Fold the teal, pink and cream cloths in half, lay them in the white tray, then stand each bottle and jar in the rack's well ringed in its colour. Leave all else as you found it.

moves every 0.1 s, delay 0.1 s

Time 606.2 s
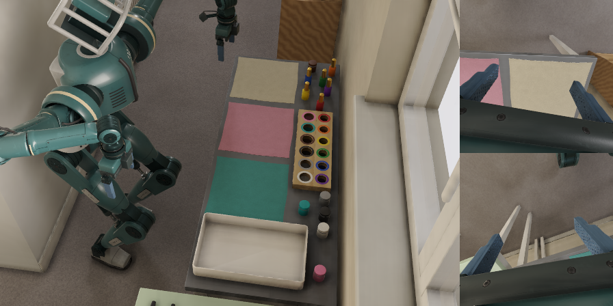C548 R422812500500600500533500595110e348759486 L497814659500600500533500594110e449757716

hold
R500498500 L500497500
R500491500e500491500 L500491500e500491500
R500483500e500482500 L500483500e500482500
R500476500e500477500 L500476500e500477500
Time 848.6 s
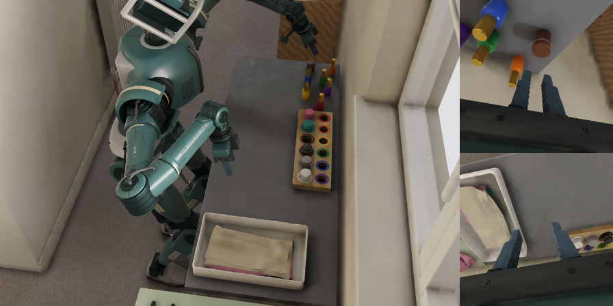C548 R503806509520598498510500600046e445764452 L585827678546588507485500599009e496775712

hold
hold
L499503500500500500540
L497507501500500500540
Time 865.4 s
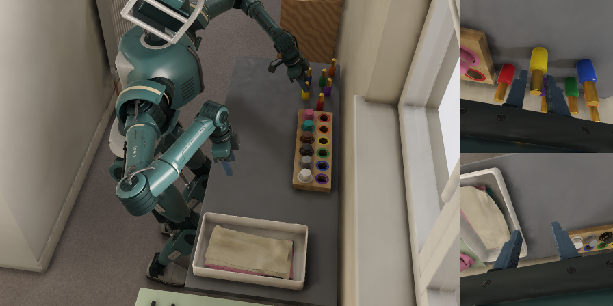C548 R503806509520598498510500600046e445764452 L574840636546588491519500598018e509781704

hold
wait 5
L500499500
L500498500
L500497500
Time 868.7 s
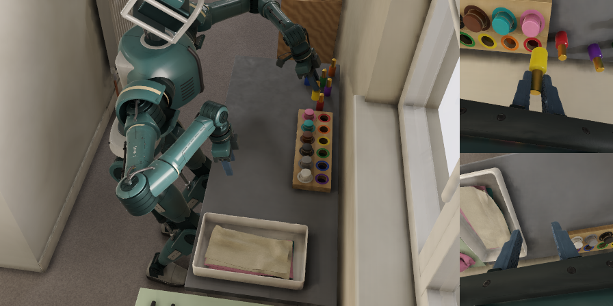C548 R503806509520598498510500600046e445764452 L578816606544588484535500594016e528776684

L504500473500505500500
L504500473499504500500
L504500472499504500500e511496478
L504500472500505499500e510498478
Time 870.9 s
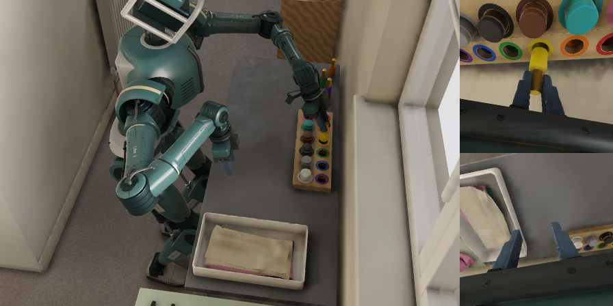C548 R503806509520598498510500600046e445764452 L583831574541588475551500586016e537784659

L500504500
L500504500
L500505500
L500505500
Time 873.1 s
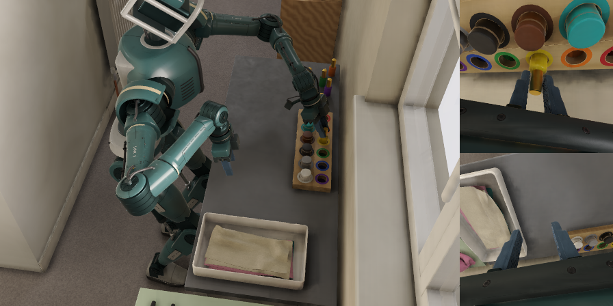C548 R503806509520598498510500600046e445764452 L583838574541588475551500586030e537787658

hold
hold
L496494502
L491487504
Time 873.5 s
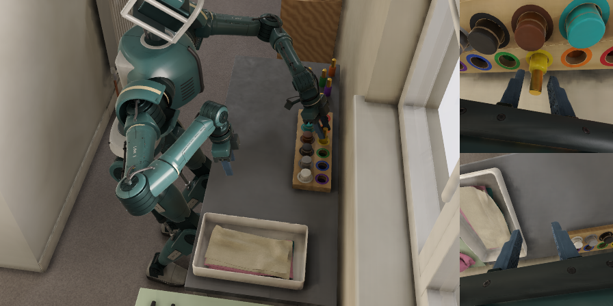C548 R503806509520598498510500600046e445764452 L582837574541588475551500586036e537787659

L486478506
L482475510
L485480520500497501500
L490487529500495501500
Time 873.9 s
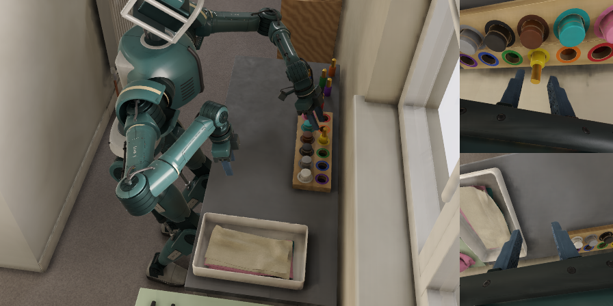C548 R503806509520598498510500600046e445764452 L576828579541588476550501587036e535783665

L495495535501493501500
L497499538501493500500
L498501538500493500500e487496529
L499500538500493500500
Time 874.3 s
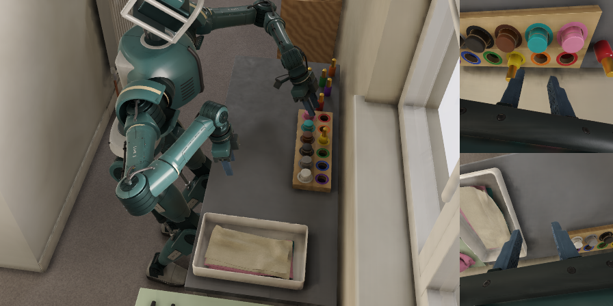C548 R503806509520598498510500600046e445764452 L574827595543588481541500591036e531782678

L499500538500493500500
L498501538500493501500
L498500538500492501500
L498500538500492500500
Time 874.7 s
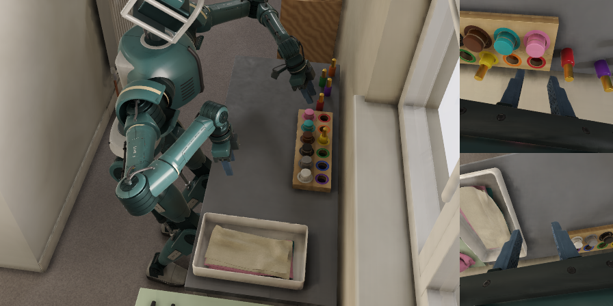C548 R503806509520598498510500600046e445764452 L574827609544588484532501595036e525781687

L498501537501493500500
L499500538501493500500
L499500538500493500500
L498500538500493500500e477492522
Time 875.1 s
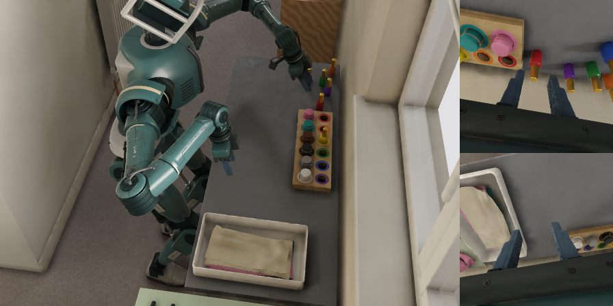C548 R503806509520598498510500600046e445764452 L573827627546588490520500598036e514780699

L497500538500493500500
L498500538500493500500
L498501538500493501500
L498500538500493501500
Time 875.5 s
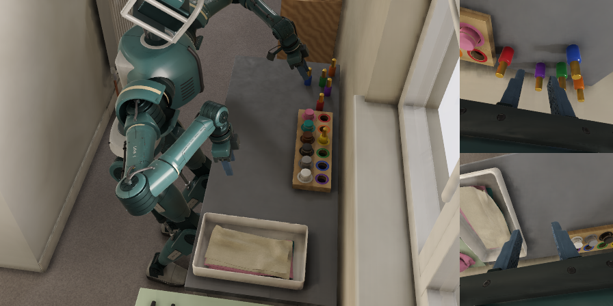C548 R503806509520598498510500600046e445764452 L572827643546588495510500599036e504777708

L499501538501492500500
L500504535501493500500
L503510524500495500500
L505513511
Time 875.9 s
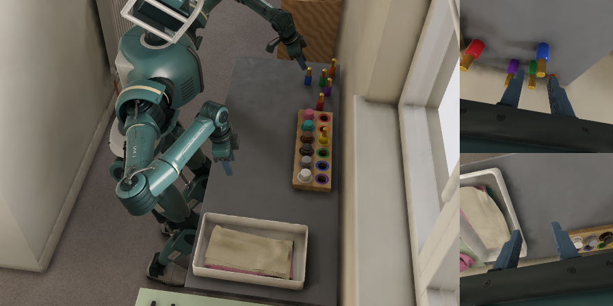C548 R503806509520598498510500600046e445764452 L572828656546589500501500600036e497776712

L503510503
hold
hold
hold
L502502499
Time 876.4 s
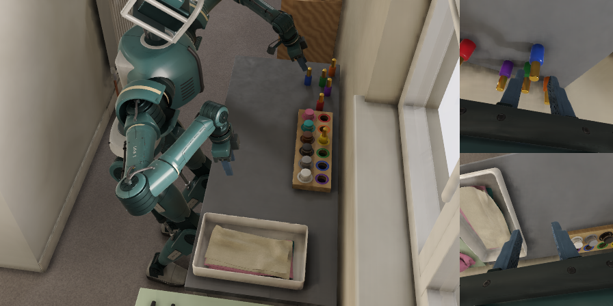C548 R503806509520598498510500600046e445764452 L573831658546589500500500600036e496776712

L504504499
L505507500500501500500
L506509500
L506511499
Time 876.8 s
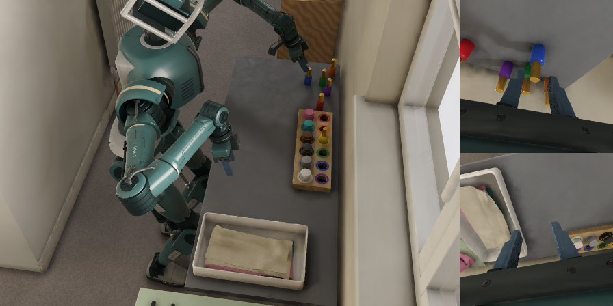C548 R503806509520598498510500600046e445764452 L575833657546589499501500600036e498777711

L506511500
L506510500
L505510500
L504509500
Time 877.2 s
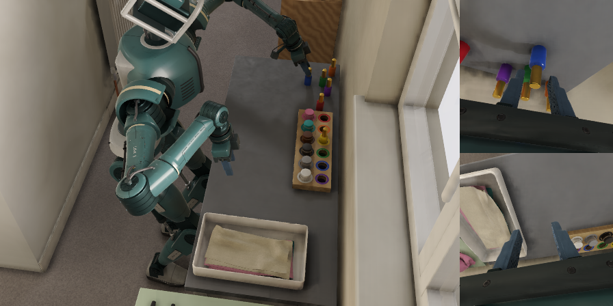C548 R503806509520598498510500600046e445764452 L578838657546589499501500600036e499779710

L503506500
L502502500
hold
hold
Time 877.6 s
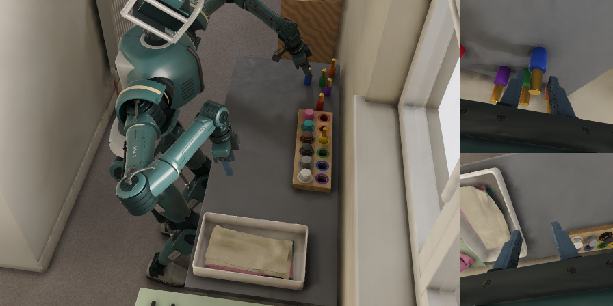C548 R503806509520598498510500600046e445764452 L579840657546589499501500600036e500779710

L500500500500500499464
hold
hold
hold
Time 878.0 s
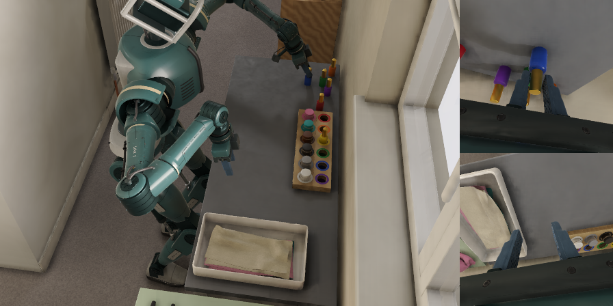C548 R503806509520598498510500600046e445764452 L579840657547588499501500600017e500779710

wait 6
L500499500
L500498500
L500497500
L500496500
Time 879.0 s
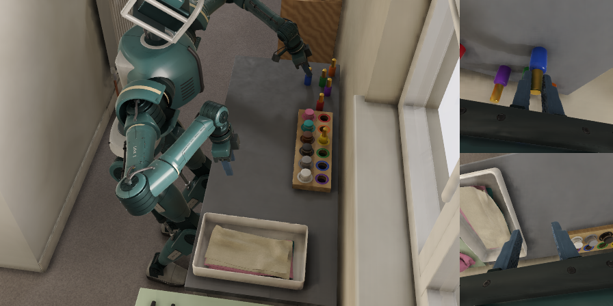C548 R503806509520598498510500600046e445764452 L579839657547588499501500600016e500779710

L500495500
L500494499
L500492499
L501491500
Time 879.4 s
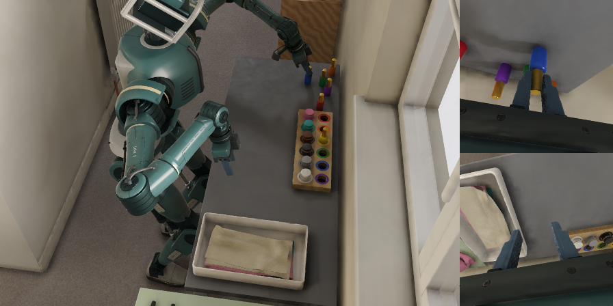C548 R503806509520598498510500600046e445764452 L579837657547588499501500600016e500779710

L500489501
L500486500
L500480499
L500475500500500501500
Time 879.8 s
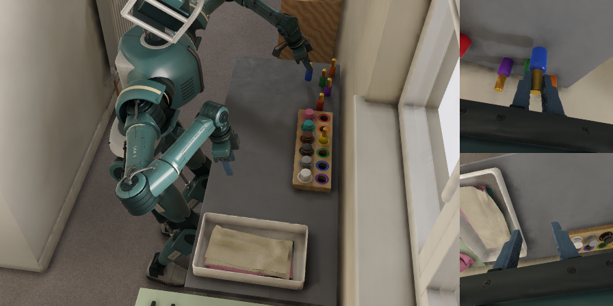C548 R503806509520598498510500600046e445764452 L579833657547588499501500600016e499778710

L500473500
L500473499e502490500
L500473497e503490499
L500475494e505496497
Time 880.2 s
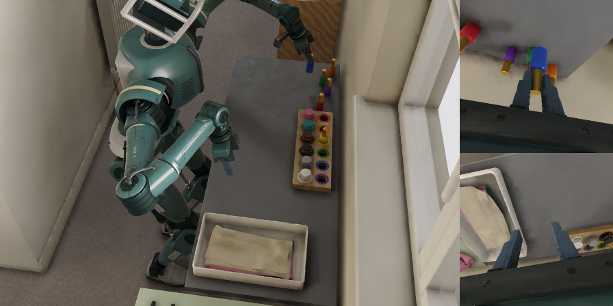C548 R503806509520598498510500600046e445764452 L579822657546589499501500600016e500775710

L500483486500502500500e510499494
L501492478500504500500
L501496472500505500500
L501498472500505500500
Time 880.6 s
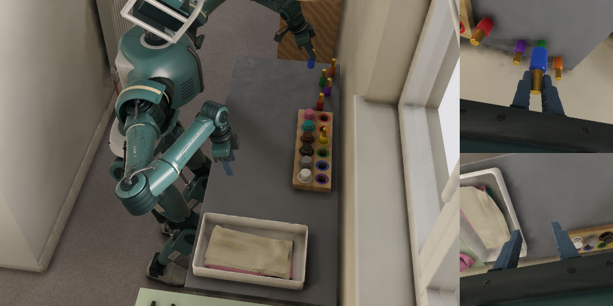C548 R503806509520598498510500600046e445764452 L579814650546589498505500600016e505774707

L501499472500504500500
L500500472500504500500
L500500472500505500500
L500500472500505500500
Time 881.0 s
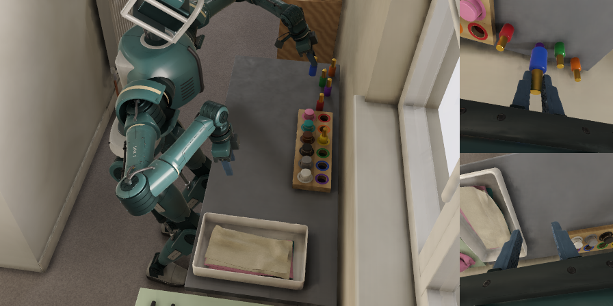C548 R503806509520598498510500600046e445764452 L579814640546589496510500599016e510775703

L501500472500504500500
L501500472500504500500e516498485
L500500472500505500500
L500500472500505500500
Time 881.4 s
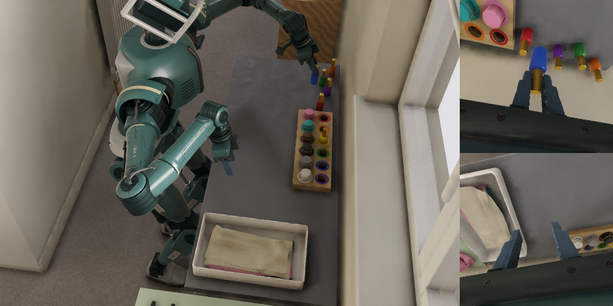C548 R503806509520598498510500600046e445764452 L579814628546589493517499599016e517775697

L500500472500505500500
L500500472499504500500
L500500472499504499500
L500500472500505499500
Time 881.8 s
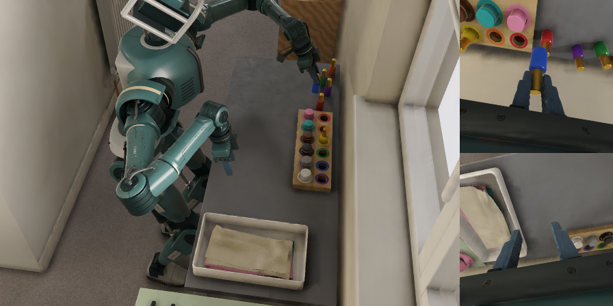C548 R503806509520598498510500600046e445764452 L579814614545589489524500597016e525776688

L500500472500505500500
L500499472500504500500
L500499472500504500500
L500500472500505500500e511497480
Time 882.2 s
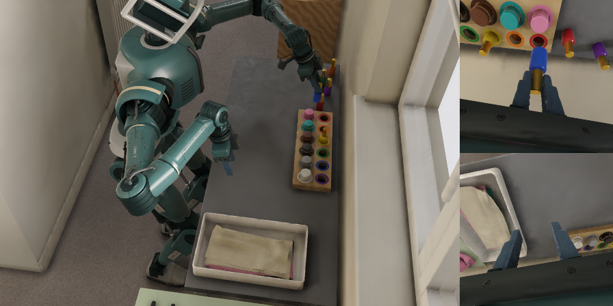C548 R503806509520598498510500600046e445764452 L579814604544589486530500595016e529776681

L500500472500505500500
L500500472500505500500
L500500472500504500500
L501500472500504499500
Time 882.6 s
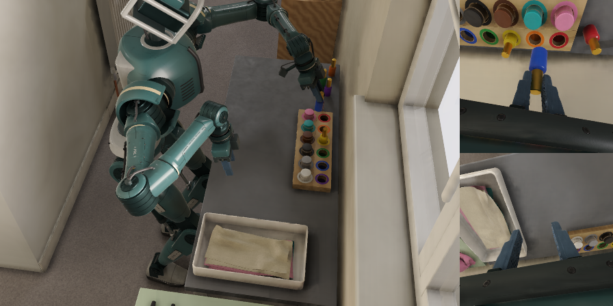C548 R503806509520598498510500600046e445764452 L579814591543589483537500593016e535776670

L500500472500505499500
L500499472499505500500
L500499472499505500500
L500500472500504500500
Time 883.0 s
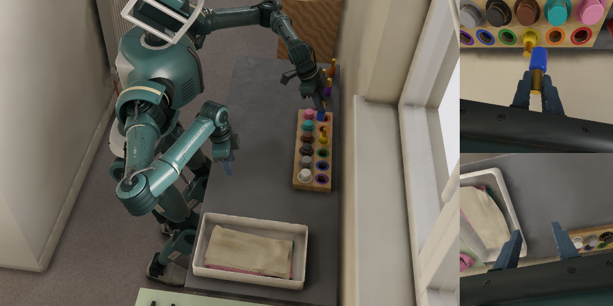C548 R503806509520598498510500600046e445764452 L579814579542588480543500590016e538776661

L500500473500504500500
L500500473500504500500e504495477
L500499472500505500500
L500499472500505500500
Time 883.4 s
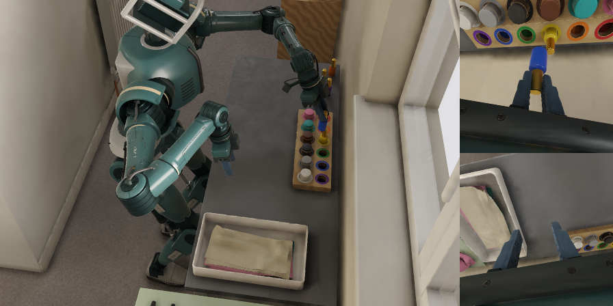C548 R503806509520598498510500600046e445764452 L579814567541589478549500587016e539775650

L500500473500505500500
L500500473500504499500
L500500472499504499500
L500501472499505500500
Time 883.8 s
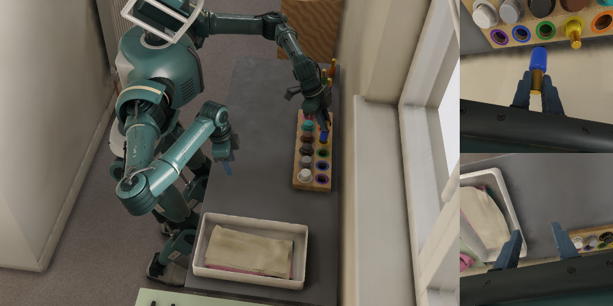C548 R503806509520598498510500600046e445764452 L579814555539588475555499584016e540775640

L500506475500504500500
L499512480500503500500
L499519487500502500500
L500524495
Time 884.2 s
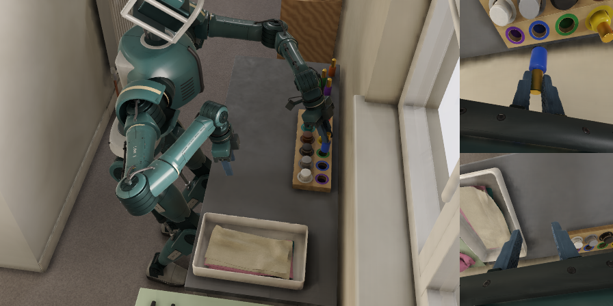C548 R503806509520598498510500600046e445764452 L579818545537589472559500581016e539777632

L501527500
L501526501e499511501
L500522501e499508502
L500515500
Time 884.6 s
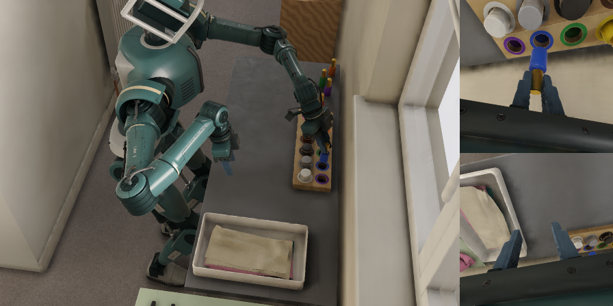C548 R503806509520598498510500600046e445764452 L579827545537589472560500580016e539781632

L500508500
hold
hold
hold
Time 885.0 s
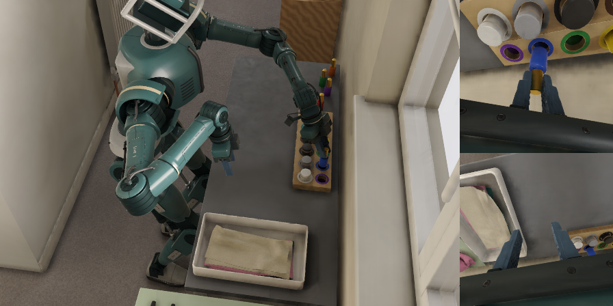C548 R503806509520598498510500600046e445764452 L579832545537589472560500580016e538783632

L500500500
L500501501
L500503501
L500504501
L500505500
L500505500
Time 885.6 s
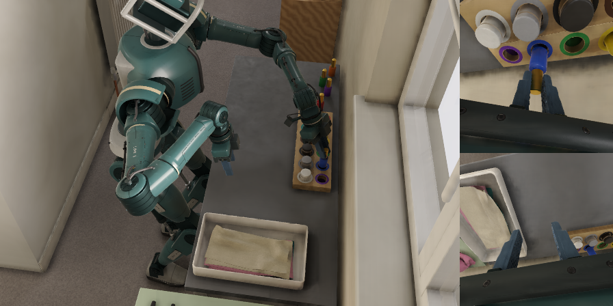C548 R503806509520598498510500600046e445764452 L579833545537589472559500580016e538784633

L500505499
L500505500
L499505500
L500505500
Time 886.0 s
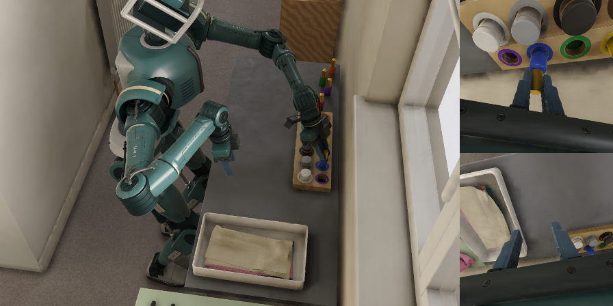C548 R503806509520598498510500600046e445764452 L579835545537589472560500580016e538785632

L500505500
L500505500
L500505500
L500506500
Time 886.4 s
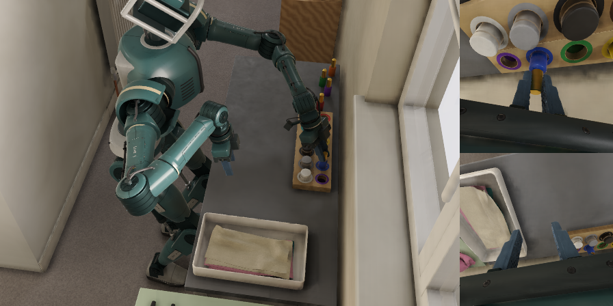C548 R503806509520598498510500600046e445764452 L579838545537589472559500580016e538786632

L500506500
L500500500
hold
hold
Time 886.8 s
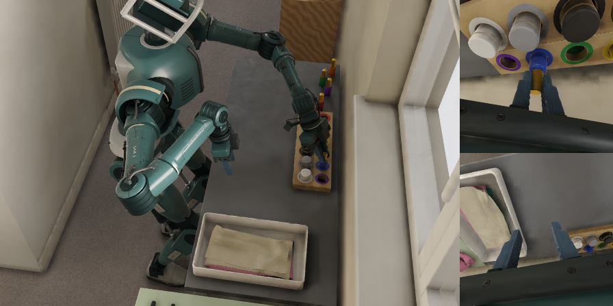C548 R503806509520598498510500600046e445764452 L579838545537589472560500580016e538787632

hold
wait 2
L500500500500500500520
hold
hold
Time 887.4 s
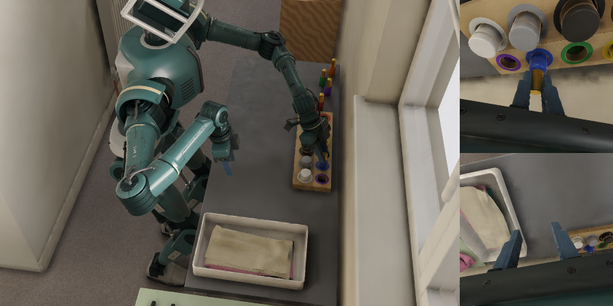C548 R503806509520598498510500600046e445764452 L579838545537589472559500580025e538787632

hold
hold
hold
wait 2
L496494502
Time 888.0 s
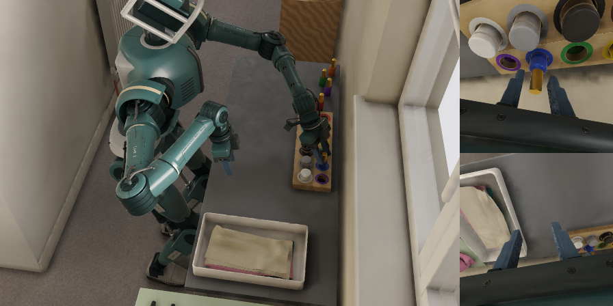C548 R503806509520598498510500600046e445764452 L579838545537589472559500580036e538787632

L491486505
L486478508
L484474511
L489480521500498500500
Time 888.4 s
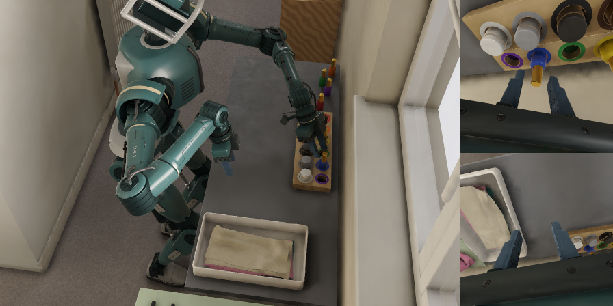C548 R503806509520598498510500600046e445764452 L574830548538588472560500580036e539783637

L495489531500496500500
L500495537500496500500
L503499538501496500500e498497534
L504501538501495500500e497496532
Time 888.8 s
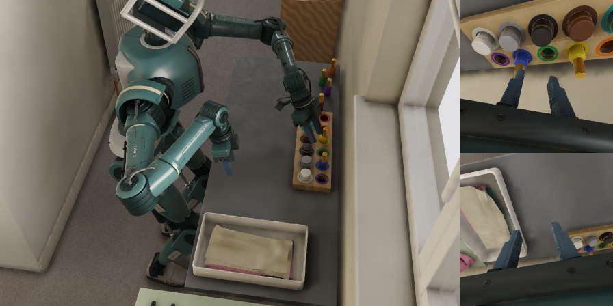C548 R503806509520598498510500600046e445764452 L573826561539588474556500583036e539783647

L504500538500495500500
L504500538500495501500
L504500539500495501500
L504501538500495500500
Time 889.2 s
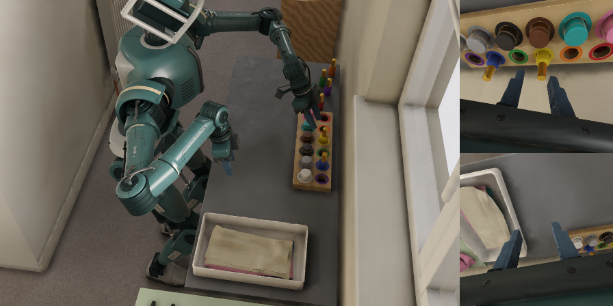C548 R503806509520598498510500600046e445764452 L575826579541588477548500587036e536782665

L504501538500495500500
L504501538500495500500
L504500538500495500500e487495529
L504500538501495500500
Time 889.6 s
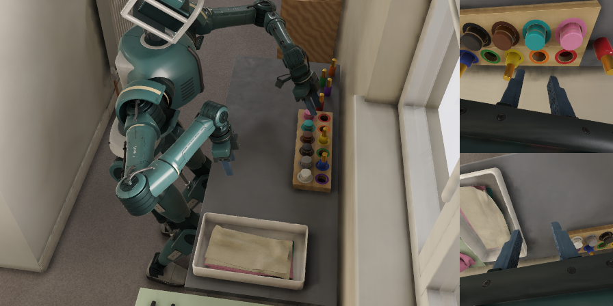C548 R503806509520598498510500600046e445764452 L577827595543588480542500591036e531782678

L504500539501495500500
L504501539500496500500
L504500538500496500500
L504501538500495500500
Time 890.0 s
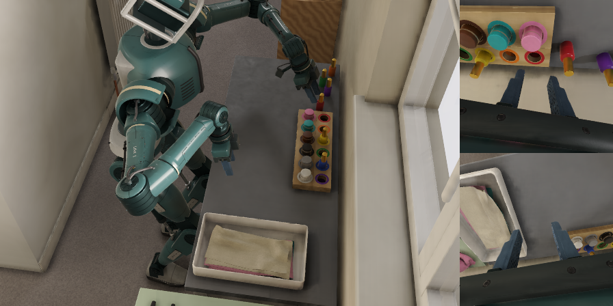C548 R503806509520598498510500600046e445764452 L578827612544588483536499593036e523781689

L505504535500495500500
L506510523
L506513510
L504510501
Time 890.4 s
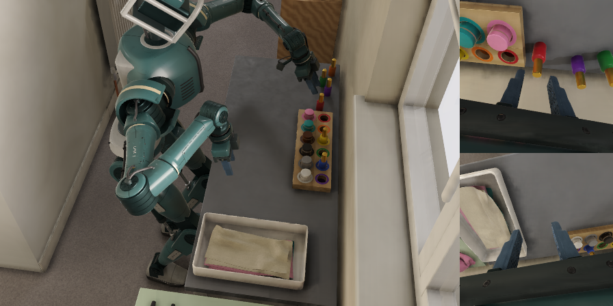C548 R503806509520598498510500600046e445764452 L580829621545588485532500595036e519781695

hold
hold
hold
L501502500
L503504499500499500500
